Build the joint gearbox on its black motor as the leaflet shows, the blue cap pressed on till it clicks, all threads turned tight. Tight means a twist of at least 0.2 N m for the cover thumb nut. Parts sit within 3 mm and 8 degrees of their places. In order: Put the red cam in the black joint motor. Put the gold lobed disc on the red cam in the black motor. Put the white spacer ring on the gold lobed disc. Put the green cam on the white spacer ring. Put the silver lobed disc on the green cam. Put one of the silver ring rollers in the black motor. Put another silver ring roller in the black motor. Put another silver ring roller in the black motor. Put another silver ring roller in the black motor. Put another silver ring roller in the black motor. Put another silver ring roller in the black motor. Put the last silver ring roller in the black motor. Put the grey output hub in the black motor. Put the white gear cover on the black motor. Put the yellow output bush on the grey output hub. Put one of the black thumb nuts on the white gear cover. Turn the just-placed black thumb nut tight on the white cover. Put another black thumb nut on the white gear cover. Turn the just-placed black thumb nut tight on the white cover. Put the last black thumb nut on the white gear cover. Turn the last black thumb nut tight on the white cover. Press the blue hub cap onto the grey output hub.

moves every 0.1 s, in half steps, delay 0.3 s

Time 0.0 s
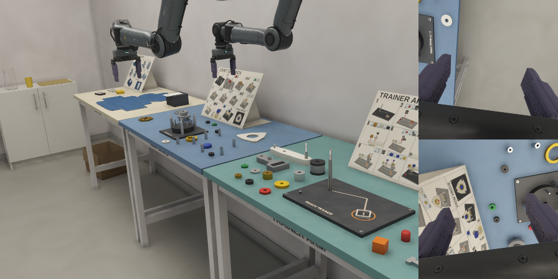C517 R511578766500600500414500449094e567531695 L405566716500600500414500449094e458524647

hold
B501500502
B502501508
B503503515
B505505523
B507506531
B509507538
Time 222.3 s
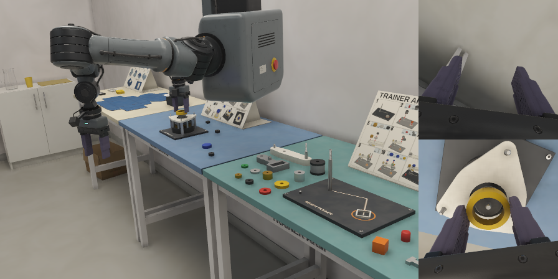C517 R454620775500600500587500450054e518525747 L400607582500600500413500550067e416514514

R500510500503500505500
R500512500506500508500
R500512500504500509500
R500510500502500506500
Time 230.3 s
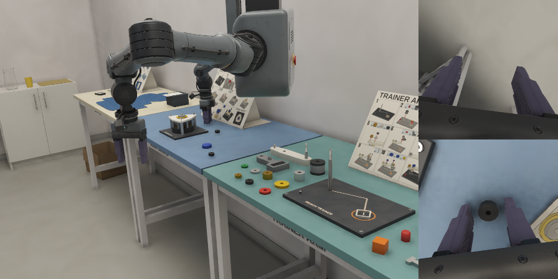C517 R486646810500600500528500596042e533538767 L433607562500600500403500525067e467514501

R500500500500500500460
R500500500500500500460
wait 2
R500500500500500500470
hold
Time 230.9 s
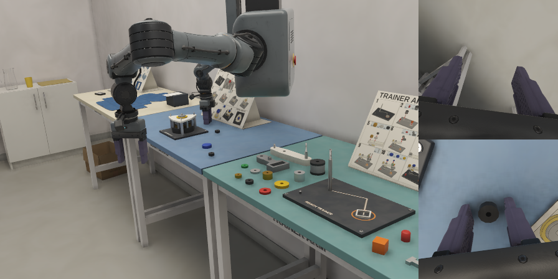C517 R486647810500600500528500596042e533538767 L433607562500600500403500525067e467514501

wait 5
R500472500
R497444495500494500500
R486426480500468500500
R475422461500442500500
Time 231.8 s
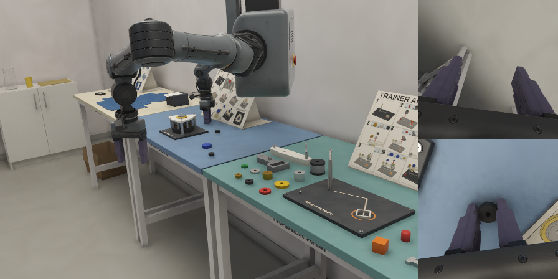C517 R486647810500600500528500596025e533538767 L433607562500600500403500525067e467514501

R467426445499426498500
R465434439499416498500
R463444436499410498500
R464452437499412498500
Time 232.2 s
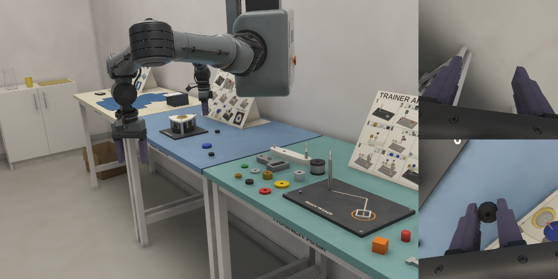C517 R484634807500600501512499599025e539531768 L433607562500600500403500525067e467514501

R467464445500424500500
R472478456498436501500
R480492465497450499500
R485502474500464500500
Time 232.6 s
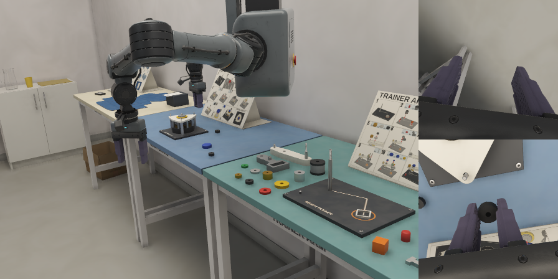C517 R475619792500600501442500581025e540526768 L433607562500600500403500524067e467514501

R491506487500482500500
hold
hold
R503500501500500500500
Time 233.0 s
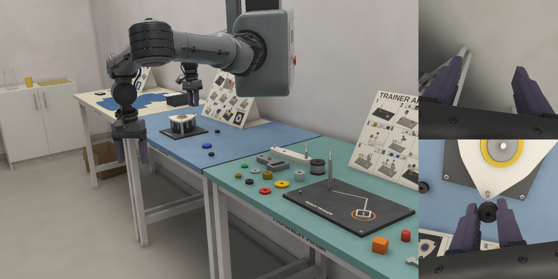C517 R470616784500600500415500552025e538525768 L433607562500600500403500525067e467514501

R502502499
R499512498
R497522499
R500524500
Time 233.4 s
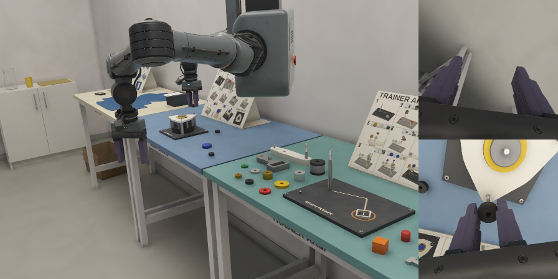C517 R470616784500600500414500551025e537525768 L433607562500600500403500525067e467514501

R500520500
R501514502
R501508502
R501506502
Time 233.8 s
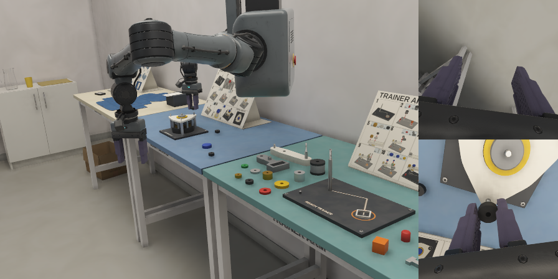C517 R469620783500600500414500550025e536526768 L433607562500600500403500524067e467514501

R501504502
R501504502
R500506500
hold
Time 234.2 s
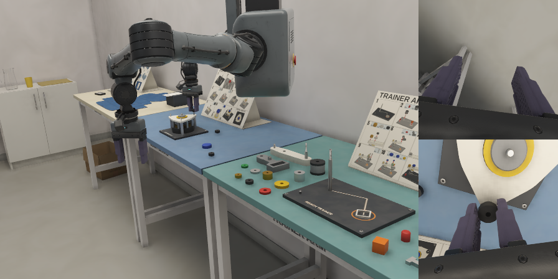C517 R470623784500600500414500551025e536527768 L433607562500600500403500525067e467514501

hold
hold
R500504500
R500508500
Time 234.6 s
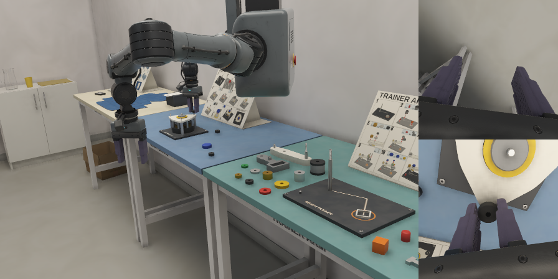C517 R470624784500600500414500551025e536527768 L433607562500600500403500525067e467514501

R500510500
R500508500
hold
hold
R500502500500546500500
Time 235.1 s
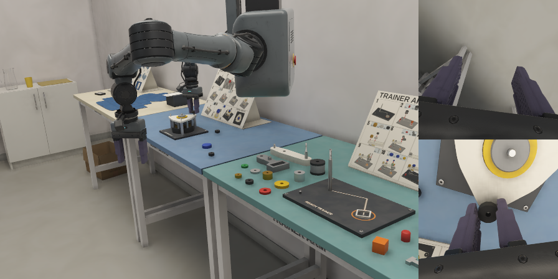C517 R470625784500600500414500551025e536527768 L433607562500600500403500525067e467514501

R500502500500594500500e500500500
R500502500500608500500
R500502500500608500500
R502502499500610500500
